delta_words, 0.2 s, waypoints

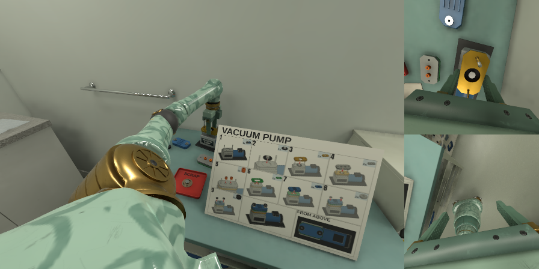R 399 331 -91, 0 100 0, 39 0 -92, 110. L 48 406 667, 0 100 1, 50 -1 87, 52. Base. Head 67 33. Camera 1353, 0 55 84, 100 0 0

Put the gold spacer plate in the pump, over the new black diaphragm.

R right 0 L down 1 tipaway 0 open 26 B500500500
